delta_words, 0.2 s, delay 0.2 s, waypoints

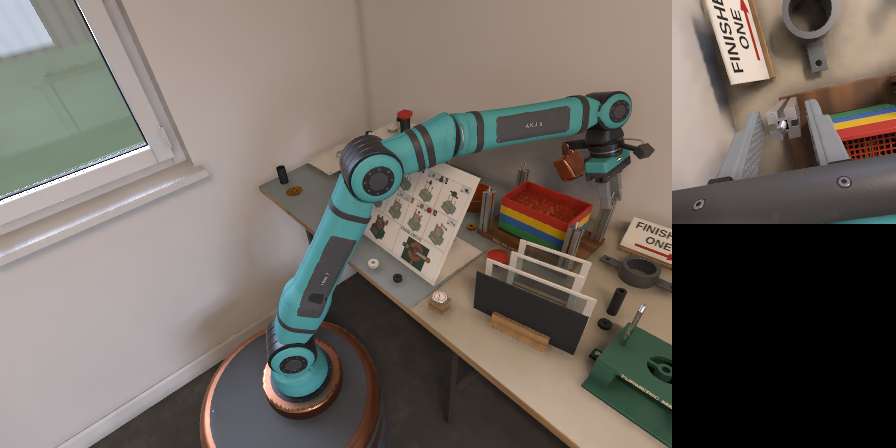R 596 606 758, 20 94 -27, -81 0 -58, 38. Base. Camera 754, -9 60 79, 99 15 0

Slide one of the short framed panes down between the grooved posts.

R left 1 up 41 near 1 tipaway 0 B500500500
